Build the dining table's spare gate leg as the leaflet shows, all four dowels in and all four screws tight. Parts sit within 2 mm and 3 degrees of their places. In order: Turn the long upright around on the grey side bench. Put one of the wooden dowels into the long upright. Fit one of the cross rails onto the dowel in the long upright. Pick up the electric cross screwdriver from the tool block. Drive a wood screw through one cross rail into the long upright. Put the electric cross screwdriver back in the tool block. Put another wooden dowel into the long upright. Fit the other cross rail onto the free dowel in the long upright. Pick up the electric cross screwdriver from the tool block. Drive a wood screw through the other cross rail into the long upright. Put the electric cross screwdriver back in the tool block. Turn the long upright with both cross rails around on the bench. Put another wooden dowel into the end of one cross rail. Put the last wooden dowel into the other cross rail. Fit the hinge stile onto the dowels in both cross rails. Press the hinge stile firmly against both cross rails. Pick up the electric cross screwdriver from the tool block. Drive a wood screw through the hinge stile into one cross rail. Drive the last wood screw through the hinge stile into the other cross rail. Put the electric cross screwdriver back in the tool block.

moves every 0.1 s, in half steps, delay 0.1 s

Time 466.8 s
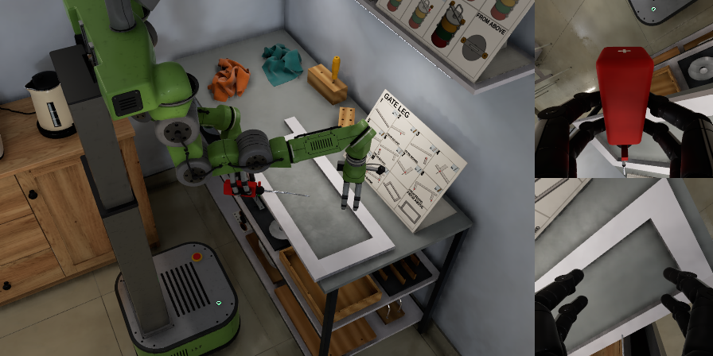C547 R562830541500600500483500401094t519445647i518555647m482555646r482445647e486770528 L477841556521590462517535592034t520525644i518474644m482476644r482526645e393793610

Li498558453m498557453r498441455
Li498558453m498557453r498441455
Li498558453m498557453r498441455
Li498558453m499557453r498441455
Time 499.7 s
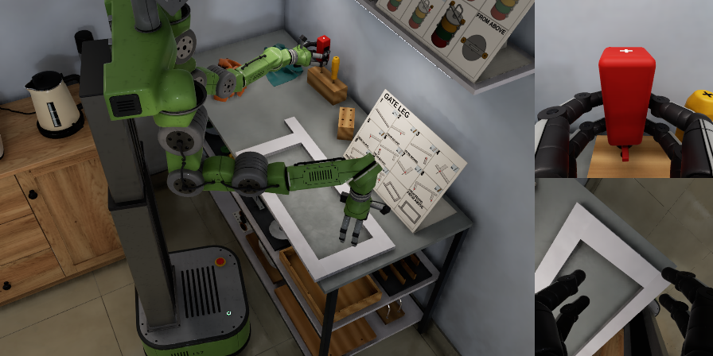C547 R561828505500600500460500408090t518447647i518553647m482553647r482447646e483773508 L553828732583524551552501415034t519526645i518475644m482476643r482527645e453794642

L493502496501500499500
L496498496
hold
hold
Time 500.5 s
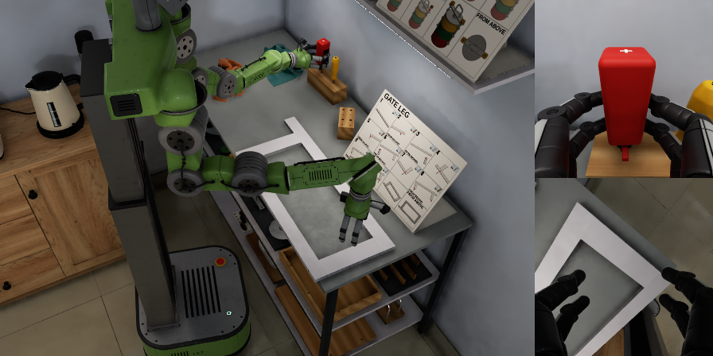C547 R560827505500600500460500408090t518447647i518553647m482553647r482447646e483772508 L553830732583523551552501415034t519526645i518475644m482476644r482527645e453796642

Lt500501500i500500501m500500501r500501500
Lt500502500i500500499m500500499r500501500
Lt500501499i500500499m500500499r500501500
Lt500501499i500499499m500499499r500501500
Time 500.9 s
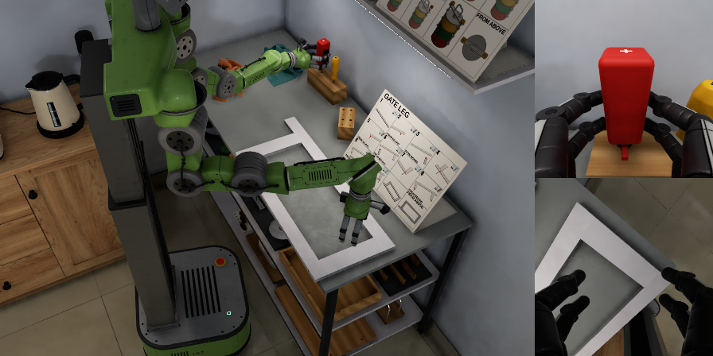C547 R560827505500600500460500408090t518447647i518553647m482553647r482447646e483772508 L553830732583523551552501415040t519529645i518473645m482474644r482530645e453796642

Lt500508501i500491501m500490501r500508501
L497498497t500515501i500484501m500483501r500514500
Lt500511502i500487502m500486502r500512501
Li500493501r500506500
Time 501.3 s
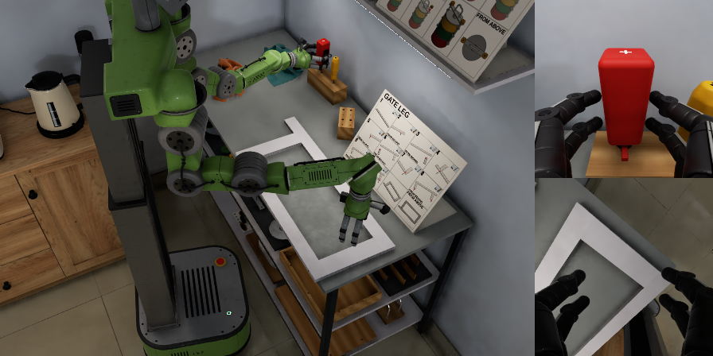C547 R560827505500600500460500408090t518447647i518553647m482553647r482447646e483772508 L553830732583523551552501415065t519541646i518460646m482460646r482541646e453796642

Lm500498501
hold
L499498499
Lt499500500
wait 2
L492496494
L481494488
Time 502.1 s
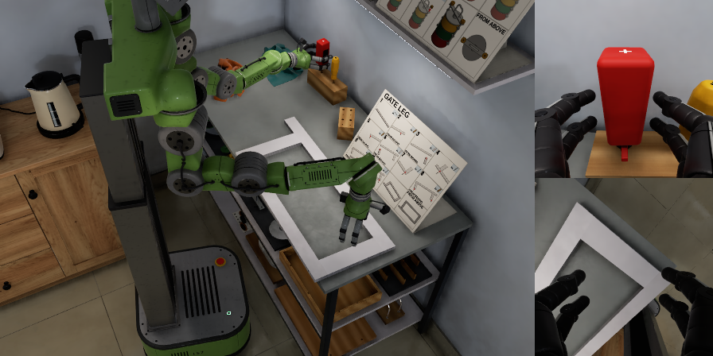C547 R560827505500600500460500408090t518447647i518553647m482553647r482447646e483772508 L552830732583523551552501415067t518542647i518458647m482458647r482542646e452796642

L468490481
L456486473
L449486469
L447486467
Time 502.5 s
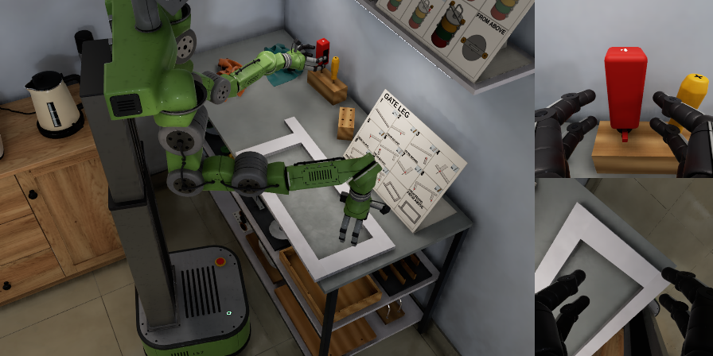C547 R560827505500600500460500408090t518447647i518553647m482553647r482447646e483772508 L545828728583523551552501415067t518542647i518458647m482458647r482542646e448798637

L453488470
L461490476
L474492484
L486494491
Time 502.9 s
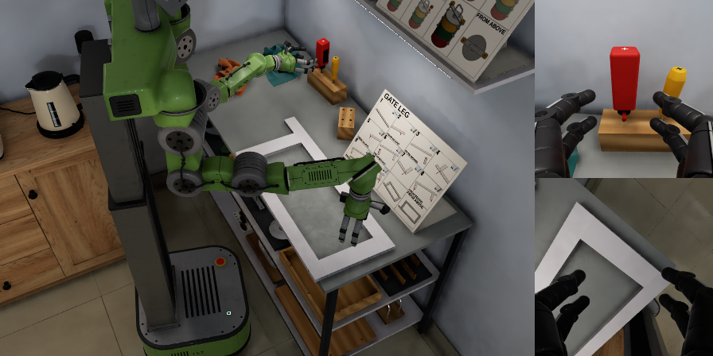C547 R560827505500600500460500408090t518447647i518553647m482553647r482447646e483772508 L536826722583523551552501415067t518542647i518458647m482458647r482542646e440799629

L494498497
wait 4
L497498500
hold
hold
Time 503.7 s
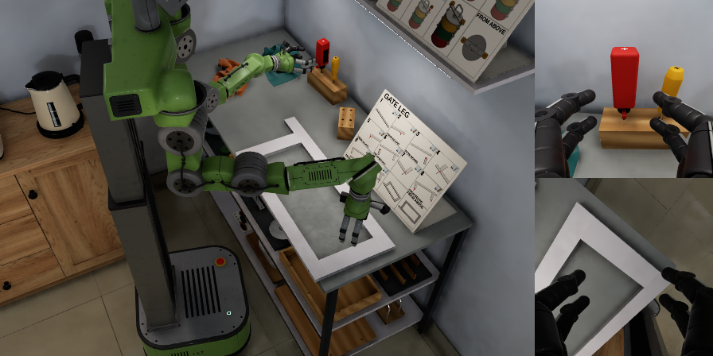C547 R560827505500600500460500408090t518447647i518553647m482553647r482447646e483772508 L535826722583523551552501415067t518542647i518458647m482458647r482542646e438800628

hold
B497499500
B486497500
B471495500
B457492500
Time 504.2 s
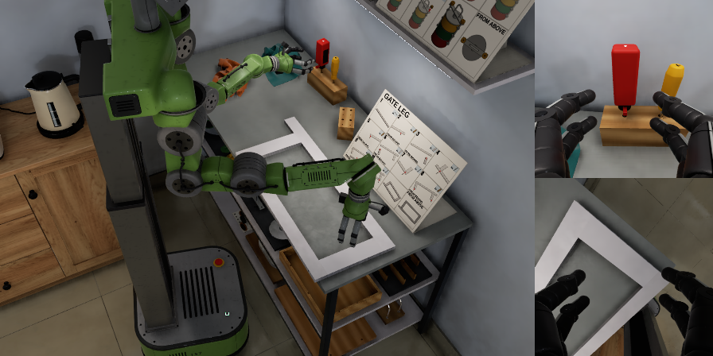C547 R557828504499600500460500408090t518447647i518553647m482553647r482447646e478772506 L532827720583524551552501415067t518542647i518458647m482458647r482542646e433800626

L485488495 B448490500
B444489500
B448490500
B458492500
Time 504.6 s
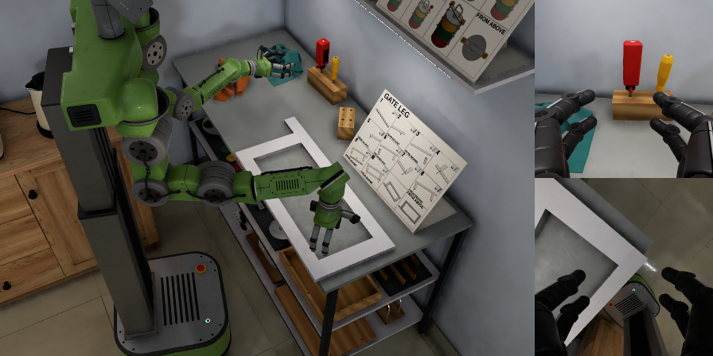C547 R533827494501600500460501408090t518447647i518553647m482553647r482447646e457772498 L508825711583522551552501415067t518542647i518458647m482458647r482542646e412800617

B473495500
hold
hold
hold
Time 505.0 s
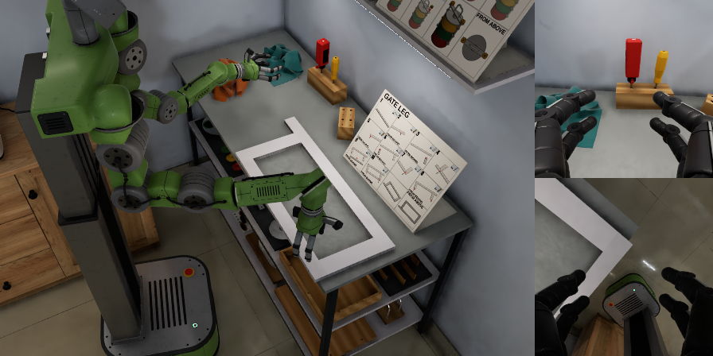C547 R527827492500600500460501408090t518447647i518553647m482553647r482447646e451772495 L503826708583523551552501415067t518542647i518458647m482458647r482542646e406800615

hold
hold
hold
hold
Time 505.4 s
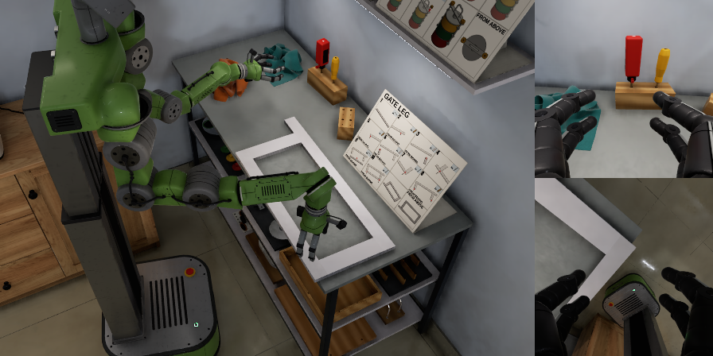C547 R528828492500600500460500408090t518447647i518553647m482553647r482447646e451772495 L503826709583523551552501415067t518542647i518458647m482458647r482542646e406800615

hold
hold
hold
hold
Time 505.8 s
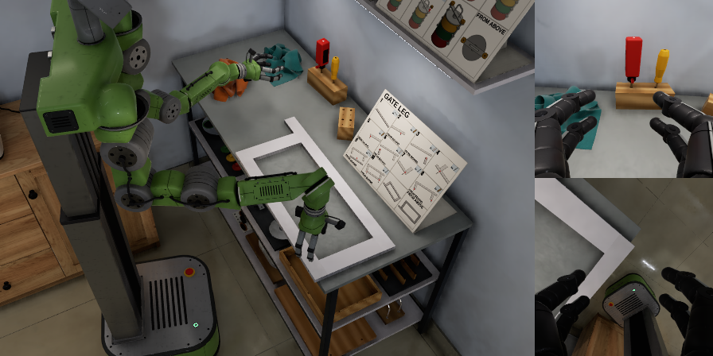C547 R528828492500600500460500408090t518447647i518553647m482553647r482447646e451772495 L503826709583523551552501415067t518542647i518458647m482458647r482542646e406800615

hold
hold
hold
hold
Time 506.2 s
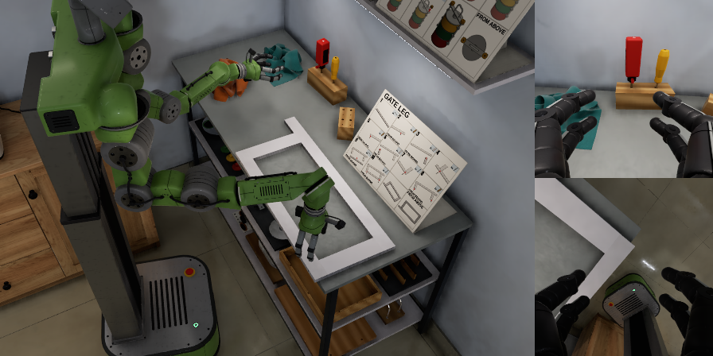C547 R528827492500600500460500408090t518447647i518553647m482553647r482447646e451772495 L503826709583523551552501415067t518542647i518458647m482458647r482542646e406800615

hold
hold
hold
hold
hold
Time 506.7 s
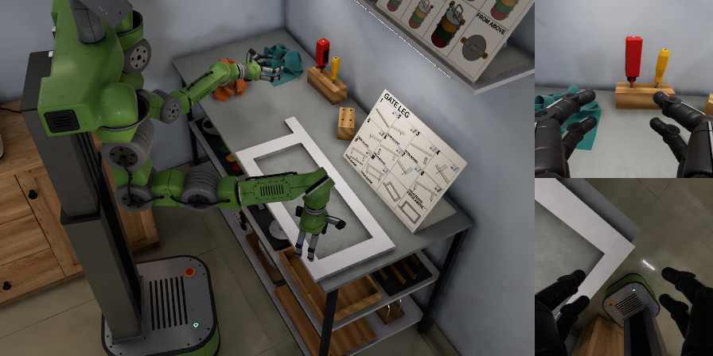C547 R528828492500600500460500408090t518447647i518553647m482553647r482447646e451772495 L503826709583523551552501415067t518542647i518458647m482458647r482542646e406800615

hold
hold
hold
hold
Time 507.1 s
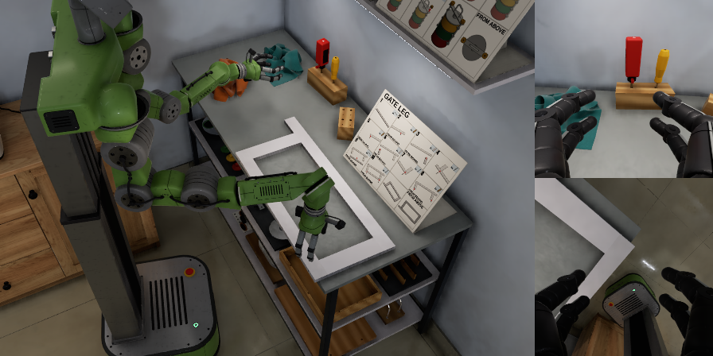C547 R528827492500600500460500408090t518447647i518553647m482553647r482447646e451772495 L503826709583523551552501415067t518542647i518458647m482458647r482542646e406800615

done
